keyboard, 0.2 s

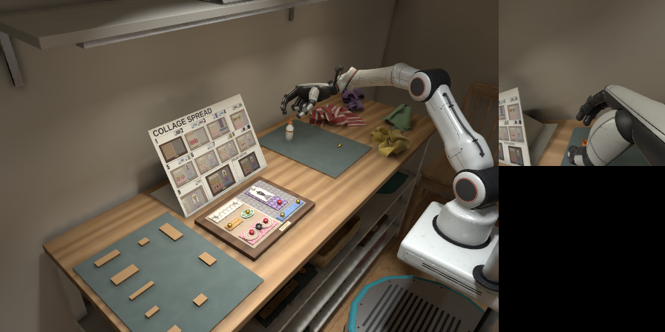R 200 648 1434, -56 53 -64, -75 0 66, 56, tips 22 28 177, 33 105 178, 9 106 178, -14 57 93, -31 55 85. Base. Camera 790, 1 54 84, 100 -3 0

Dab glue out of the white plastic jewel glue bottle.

> f19 x1
